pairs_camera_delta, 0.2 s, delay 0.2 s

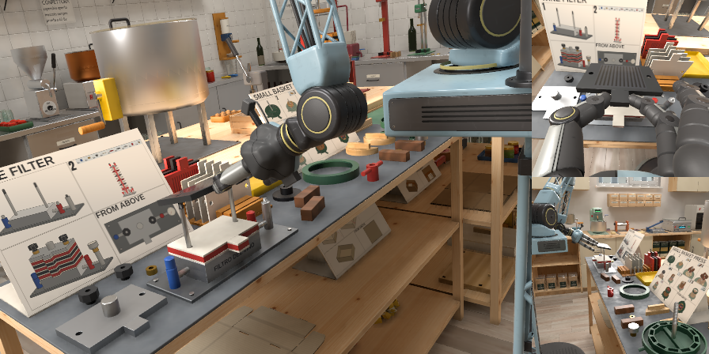R -65 7 918, -60 39 70, 63 -31 71, 25, tips 0 -26 175, 30 95 176, 0 22 178, -30 95 176. Base. Camera 472, -13 -94 -30

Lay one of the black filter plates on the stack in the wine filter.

position x=+4 y=+25 z=+7 rotation rx=-0.3 ry=+0.0 rz=-0.1 grip=-15 thumb thumb_x=+0 thumb_y=+22 thumb_z=-8 index index_x=+0 index_y=+0 index_z=+0 middle middle_x=+0 middle_y=-33 middle_z=-15 | base forward=+0 left=+0 turn_left=+0.0
